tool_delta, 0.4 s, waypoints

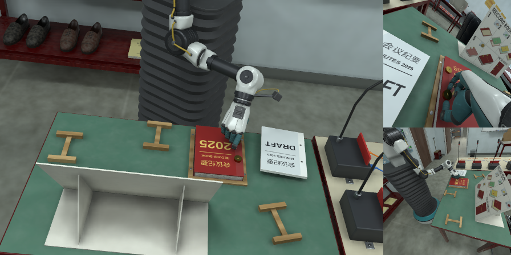R 252 968 1036, 0 100 0, -32 0 -95, 16, tips 14 25 106, 18 67 107, 7 45 63, -10 41 57, -22 41 52. Base. Camera 991, 7 66 75, 99 -11 0

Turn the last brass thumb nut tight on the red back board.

R500500501500500500505t499498500i499504502m500500500r500500500l501499500
